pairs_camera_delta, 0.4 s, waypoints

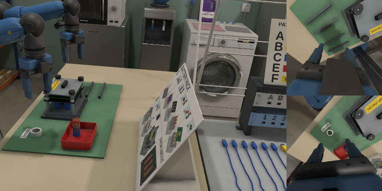R -358 -16 994, -7 90 44, 54 -33 77, 70. L -317 -170 1319, -6 90 43, -68 27 -68, 70. Base. Camera 1414, 7 -90 -43

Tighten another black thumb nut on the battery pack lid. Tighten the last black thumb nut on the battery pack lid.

R: position x=+3 y=+11 z=-27 rotation rx=+1.8 ry=-26.6 rz=-13.0 | L: position x=-16 y=-15 z=+28 rotation rx=+2.7 ry=-35.7 rz=-16.7 | base forward=+0 left=+0 turn_left=+0.0
